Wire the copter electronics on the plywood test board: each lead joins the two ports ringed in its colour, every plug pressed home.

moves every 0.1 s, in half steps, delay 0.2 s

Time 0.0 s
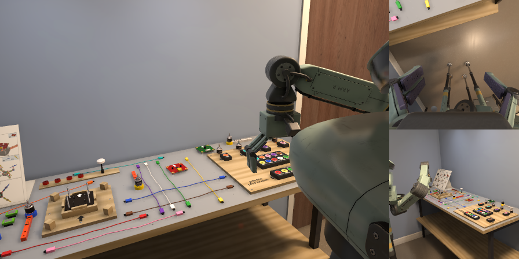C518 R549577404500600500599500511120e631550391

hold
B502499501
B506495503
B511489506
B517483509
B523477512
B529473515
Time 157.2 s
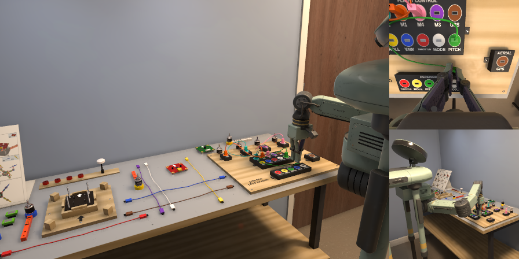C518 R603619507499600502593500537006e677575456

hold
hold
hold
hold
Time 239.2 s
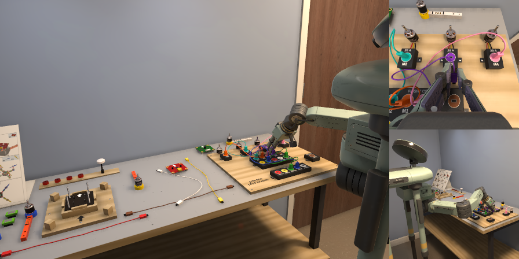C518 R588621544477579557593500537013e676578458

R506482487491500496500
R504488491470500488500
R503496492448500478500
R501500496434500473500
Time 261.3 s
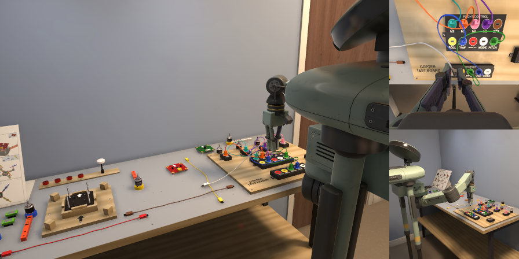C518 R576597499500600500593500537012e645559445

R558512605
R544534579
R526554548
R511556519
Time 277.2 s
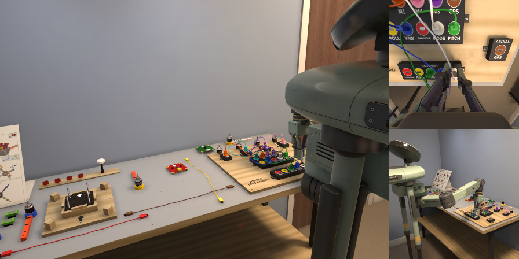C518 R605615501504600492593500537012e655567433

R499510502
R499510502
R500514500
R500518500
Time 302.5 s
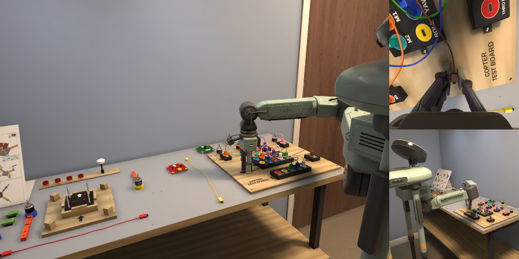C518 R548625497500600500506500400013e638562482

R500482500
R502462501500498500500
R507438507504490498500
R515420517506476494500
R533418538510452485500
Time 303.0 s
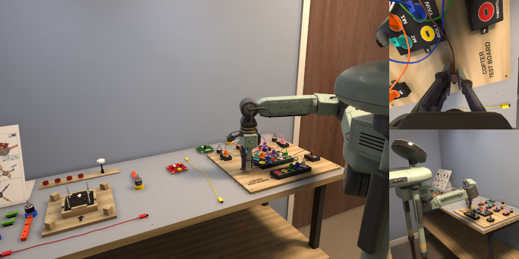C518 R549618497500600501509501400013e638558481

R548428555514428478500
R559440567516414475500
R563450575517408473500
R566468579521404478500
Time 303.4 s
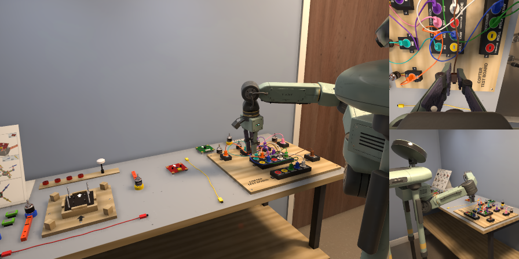C518 R558603508510599512553505415013e639552478

R566486579525406488500
R569500581529406492500
R566506581533410493500
R563514579537416491500
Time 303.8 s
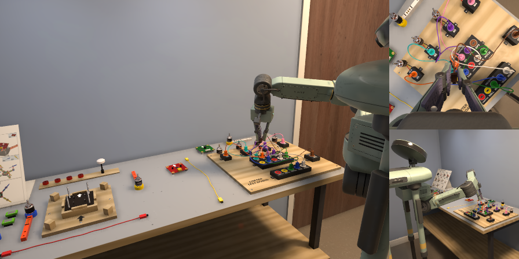C518 R572598524504593535594508468013e653555472

R560524573538422489500
R552546560532438492500
R539562547522454495500
R526562534513470499500
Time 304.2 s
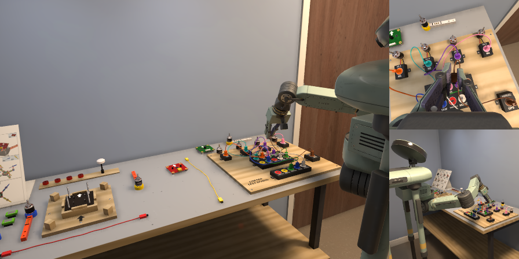C518 R584604539485582555597502523013e671568462

R516544520507484500500
R506524509
R502510501502498501500
hold
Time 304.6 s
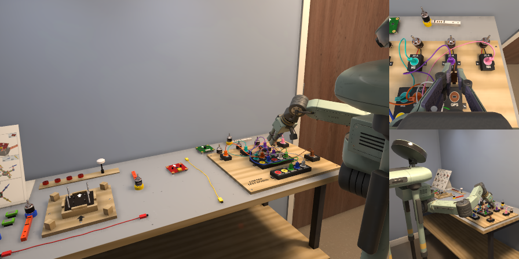C518 R588613544478579557593500537013e676577458

hold
R499524502
R499546502
R498548499
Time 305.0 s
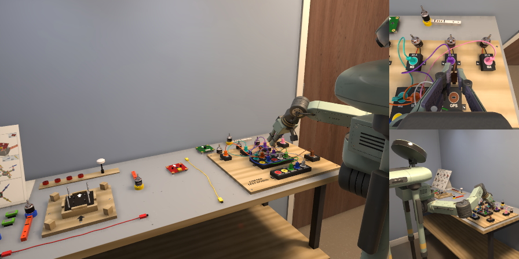C518 R588615544477579557593500537013e676578458

R501528498
R503506495
R504492491498500499500
R506484487497500498500
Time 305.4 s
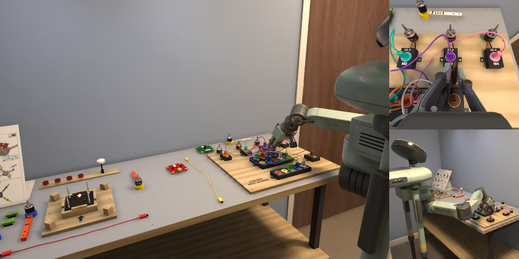C518 R588621544477579557593500537013e676582458

R506484487489500495500
R505490492470500488500
R502496494448500481500e437450559
R499500497435500475500
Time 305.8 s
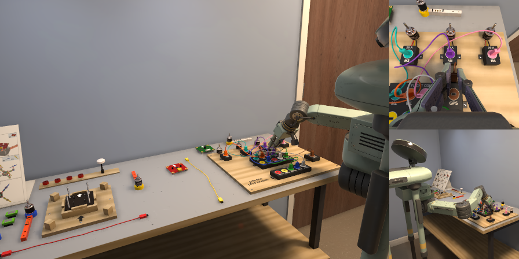C518 R589619542481585549593500537013e675576459

R499502497432500472500
R498502499444500476500
R498502499462500485500
R501500498484500492500
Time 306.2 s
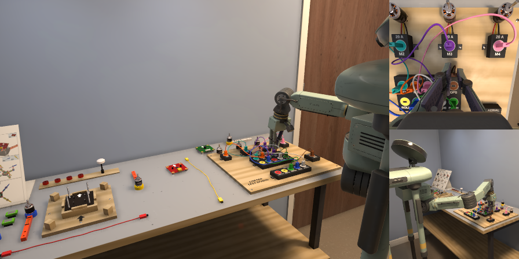C518 R589619541497600507593500537013e656568474

R501498498495500497493
R500488500500500500494
R499478502500500500494
R501476498
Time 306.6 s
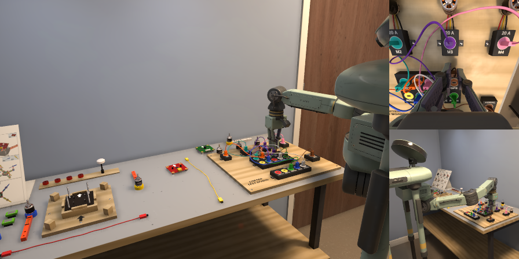C518 R589618541500600500593500537012e651567477

R503482492
R508490484
R510494478
R508498484
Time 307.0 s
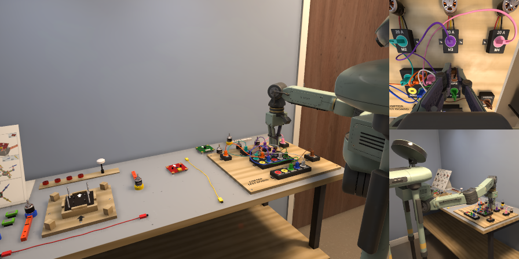C518 R590614540500600500593500538012e652565476

R504500491
hold
R501500498
hold
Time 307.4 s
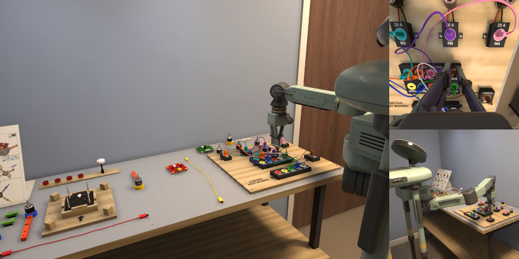C518 R591614537500600500593500538012e654565474

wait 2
R506502487509500504500
R511504476516500505500
R509504479513500506500
R502506494
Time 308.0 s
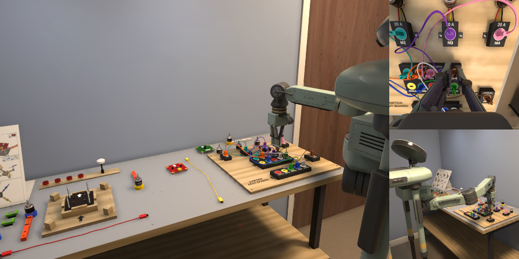C518 R591614535499600504593500538012e659565471

R498508503
R498510503
R499512502
R499518502
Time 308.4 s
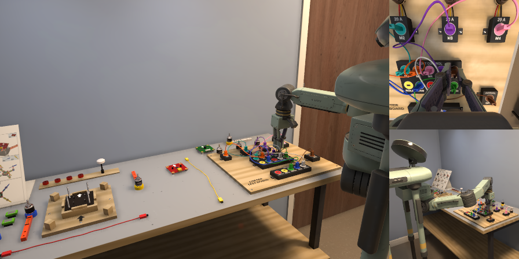C518 R592615534497600507593500538012e661566470

R499522502
R499526502
R499524502
hold
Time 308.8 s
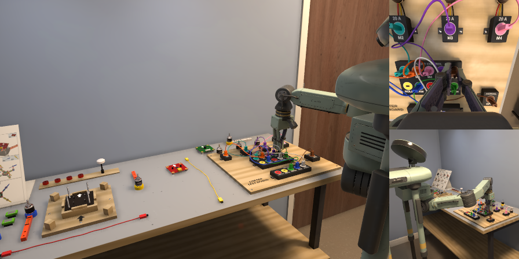C518 R592616534497600508593500538012e661567470

hold
R500510500
R500502500
R500500500
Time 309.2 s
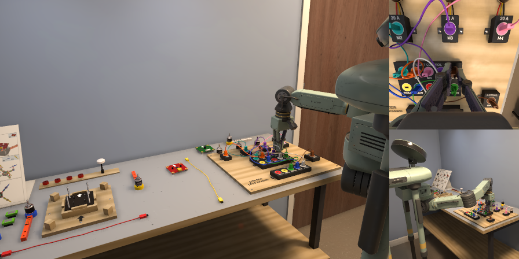C518 R592617534497600508593500538012e661567470

R500498500
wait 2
R500498500500500500510
R500498500500500500507
hold
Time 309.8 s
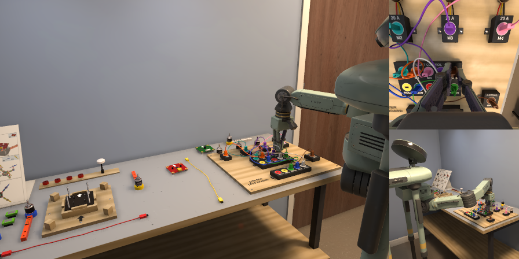C518 R592617534497600507593500538012e661567470

hold
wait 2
R500482500
R498460499
R495430497
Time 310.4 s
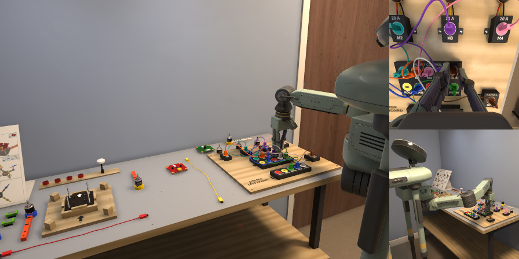C518 R592617534497600507593500538019e661566470

R489416488500496500500
R469424468501486498500
R448446445499478497500
R428470424499470497500
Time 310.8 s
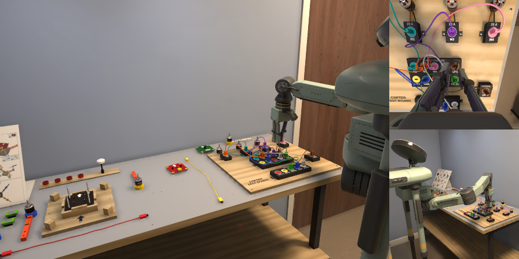C518 R590602532497600508592500539019e659559469

R420484414498468496500
R416490409498466496500
R413492407498464496500
R413492407498464499500
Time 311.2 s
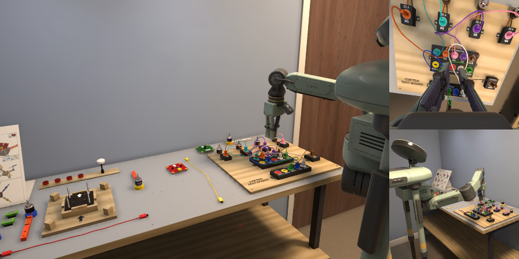C518 R575596516498600507582498558019e654555471

R413492407498464499500
R413490407497464498500
R414490408497464498500
R416492409497464498500
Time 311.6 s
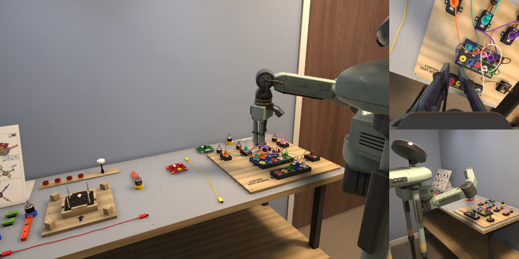C518 R558594497498600506564497577019e643553476

R414492408498464499500e421480518
R413490410498464499500
R414490408498464499500
R415490411498464499500
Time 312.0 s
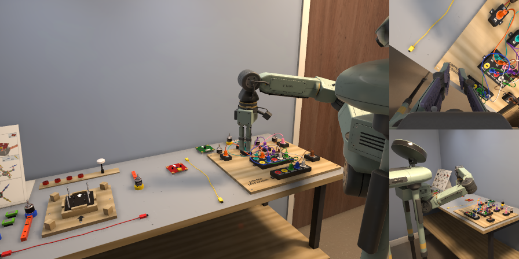C518 R540592478499600505542496591019e626549480

R416492409498466499500e391512517
R416492409496466499500e385518511
R415492411496466499500e387508498
R413490407498464499500
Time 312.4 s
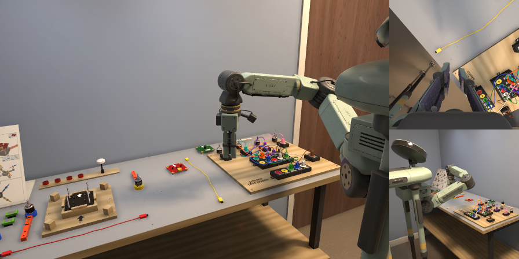C518 R522590459500600503518497598019e604549483

R414490408500464500500
R414492408497464501500
R413492410497464501500
R416492412497466501500
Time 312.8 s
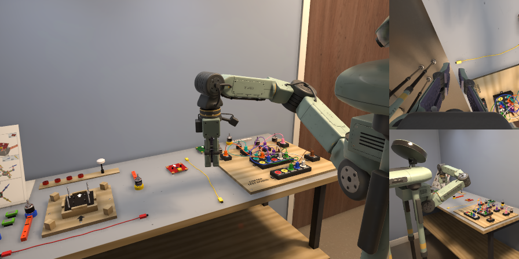C518 R504588440500600502492498600019e580548478

R424492419499468502500
R441494437499476502500
R459496457499484502500
R480498482499492502500
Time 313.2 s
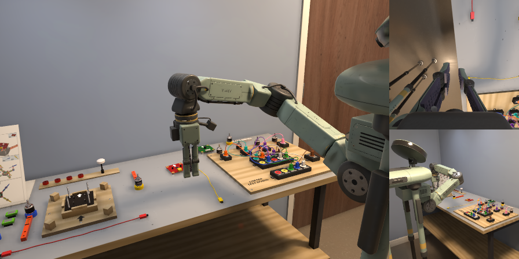C518 R488587423501600500469500595019e560548468

hold
R499500502
hold
B501501500
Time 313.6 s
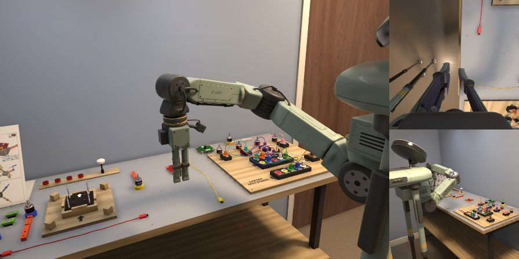C518 R484586419500600500464500593019e557548466

B505505500
B512513500
B521522500
B528531500
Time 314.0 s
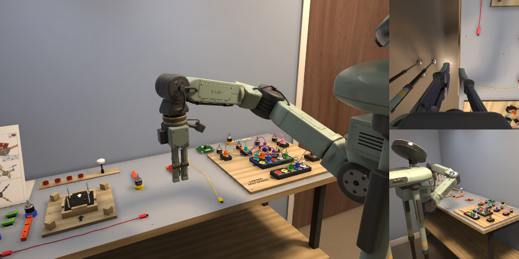C518 R482586420500600500464500593019e555548467

B533536500
B536538500
B535536500
B531533500
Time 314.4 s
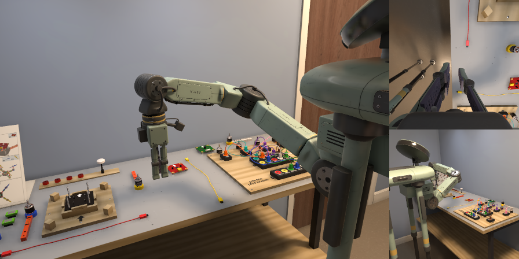C518 R463586426500600500464500593019e537548474

B526528501
B519520501
R503498499 B510511500
hold
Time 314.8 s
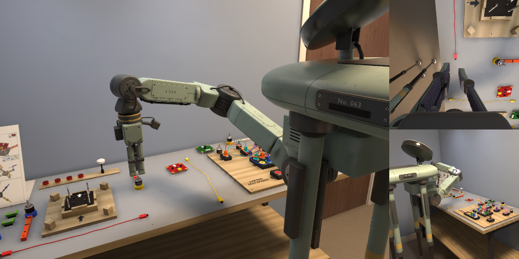C518 R448587432500600500464500593019e521548479

hold
hold
hold
hold
